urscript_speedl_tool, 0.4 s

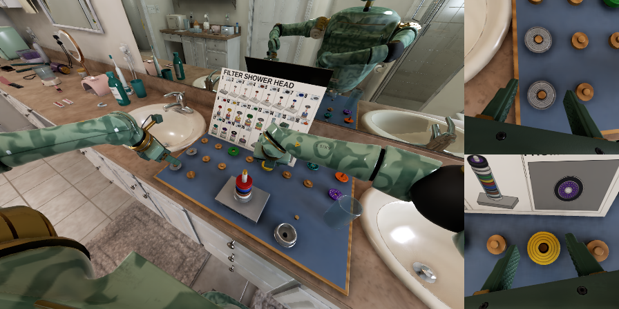R 139 441 402, 12 88 45, 96 1 -27, 64. L -227 425 409, 35 88 33, 70 -1 -72, 64. Base. Camera 493, 0 71 71, 100 0 0

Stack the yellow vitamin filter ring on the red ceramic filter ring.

speedl(in_tool([-0.011, -0.001, 0.024, 0.00, 0.00, 0.00]), a=5) # right
rq_move(107) # right
speedl(in_tool([0.000, 0.000, 0.000, 0.00, 0.00, 0.00]), a=5) # left
rq_move(107) # left
set_base([0.000, 0.000, 0.000])
